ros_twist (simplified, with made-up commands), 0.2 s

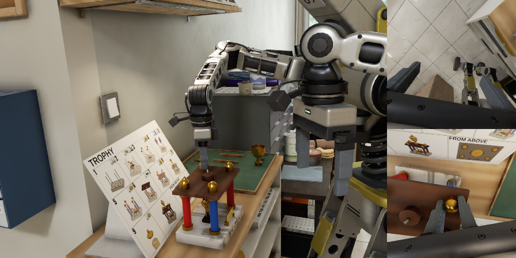R 448 -133 166, 0 0 -100, -17 -98 0, 24. L 342 344 305, 0 0 -100, 0 -100 0, 110. Base. Camera 629 843 535, -15 -96 -25, -98 17 -6

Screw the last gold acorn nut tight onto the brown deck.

right_twist: {linear: {x: 0.000, y: 0.000, z: 0.000}, angular: {x: 0.00, y: 0.00, z: -2.09}}
right_gripper: {position: 0.020}
left_twist: {linear: {x: 0.000, y: 0.000, z: 0.000}, angular: {x: 0.00, y: 0.00, z: 0.00}}
left_gripper: {position: 0.110}
cmd_vel: {linear: {x: 0.000, y: 0.000}, angular: {z: 0.00}}
